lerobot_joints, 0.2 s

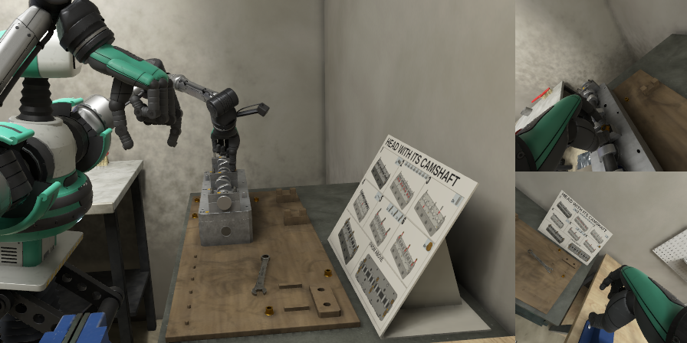R joints 117 87 -51 120 -81 107 -147, 347 -347 1215, 0 0 -100, 100 1 0, 30, tips 15 16 125, 15 78 126, 6 44 74, -10 40 66, -22 39 59. L joints 136 46 -122 111 89 -112 143, 461 279 1013, 0 5 -100, -1 -100 -5, 2, tips 15 -35 125, 16 -60 126, 7 -43 74, -10 -40 66, -21 -39 60. Torso joints 217. Base. Camera 466 -1036 1341, 5 97 -26, 100 -6 -5
{"right_j1.pos": 117.0, "right_j2.pos": 86.9, "right_j3.pos": -51.4, "right_j4.pos": 119.8, "right_j5.pos": -80.7, "right_j6.pos": 107.4, "right_j7.pos": -146.5, "right_grip.pos": 32, "right_thumb_x.pos": 14.7, "right_thumb_y.pos": 15.5, "right_thumb_z.pos": 124.6, "right_index_x.pos": 15.0, "right_index_y.pos": 77.8, "right_index_z.pos": 125.7, "right_middle_x.pos": 6.2, "right_middle_y.pos": 43.7, "right_middle_z.pos": 73.9, "right_ring_x.pos": -9.8, "right_ring_y.pos": 40.2, "right_ring_z.pos": 65.8, "right_little_x.pos": -21.5, "right_little_y.pos": 39.2, "right_little_z.pos": 59.5, "left_j1.pos": 136.4, "left_j2.pos": 46.4, "left_j3.pos": -121.8, "left_j4.pos": 111.0, "left_j5.pos": 89.1, "left_j6.pos": -111.6, "left_j7.pos": 142.7, "left_grip.pos": 2, "left_thumb_x.pos": 14.7, "left_thumb_y.pos": -34.5, "left_thumb_z.pos": 124.6, "left_index_x.pos": 15.6, "left_index_y.pos": -59.7, "left_index_z.pos": 126.2, "left_middle_x.pos": 6.7, "left_middle_y.pos": -43.5, "left_middle_z.pos": 73.8, "left_ring_x.pos": -9.6, "left_ring_y.pos": -39.8, "left_ring_z.pos": 65.7, "left_little_x.pos": -21.0, "left_little_y.pos": -38.9, "left_little_z.pos": 59.5, "t1.pos": 217.3, "forward.pos": 0.0, "left.pos": 0.0, "turn_left.pos": 0.0}

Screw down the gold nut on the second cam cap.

{"right_j1.pos": 117.1, "right_j2.pos": 87.0, "right_j3.pos": -51.3, "right_j4.pos": 120.0, "right_j5.pos": -80.6, "right_j6.pos": 107.5, "right_j7.pos": -146.4, "right_grip.pos": 32, "right_thumb_x.pos": 14.7, "right_thumb_y.pos": 15.6, "right_thumb_z.pos": 124.6, "right_index_x.pos": 15.0, "right_index_y.pos": 77.8, "right_index_z.pos": 125.7, "right_middle_x.pos": 6.1, "right_middle_y.pos": 44.0, "right_middle_z.pos": 74.1, "right_ring_x.pos": -9.8, "right_ring_y.pos": 40.2, "right_ring_z.pos": 66.0, "right_little_x.pos": -21.4, "right_little_y.pos": 39.3, "right_little_z.pos": 59.5, "left_j1.pos": 139.7, "left_j2.pos": 52.0, "left_j3.pos": -123.3, "left_j4.pos": 119.1, "left_j5.pos": 80.7, "left_j6.pos": -105.3, "left_j7.pos": 128.8, "left_grip.pos": 0, "left_thumb_x.pos": 15.7, "left_thumb_y.pos": -44.5, "left_thumb_z.pos": 121.6, "left_index_x.pos": 17.6, "left_index_y.pos": -48.7, "left_index_z.pos": 122.1, "left_middle_x.pos": 6.7, "left_middle_y.pos": -43.5, "left_middle_z.pos": 70.8, "left_ring_x.pos": -9.5, "left_ring_y.pos": -39.8, "left_ring_z.pos": 62.7, "left_little_x.pos": -21.0, "left_little_y.pos": -38.9, "left_little_z.pos": 57.5, "t1.pos": 217.6, "forward.pos": 0.0, "left.pos": 0.0, "turn_left.pos": 0.0}
